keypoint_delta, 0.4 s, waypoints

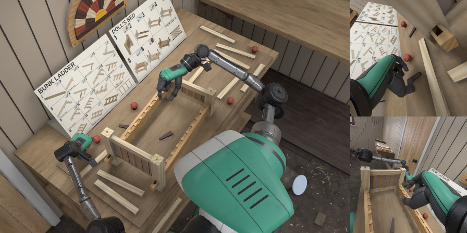R -39 1032 817, -24 85 -46, -90 -38 -23, 15, tips 15 25 124, 15 68 125, 6 43 74, -10 41 66, -21 39 59. L -389 1274 717, -23 97 10, -40 0 -92, 13, tips 18 -27 107, 17 -66 108, 6 -43 74, -10 -40 66, -21 -39 60. Base. Camera 1320, 0 82 58, 100 0 0

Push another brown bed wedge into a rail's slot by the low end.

R501500500495498499503501501t500500500i500498500m500500499r500500499l500500500 L500518500502500504498500496t500500500i500501500m500500500r500500500l500500500 B500500500
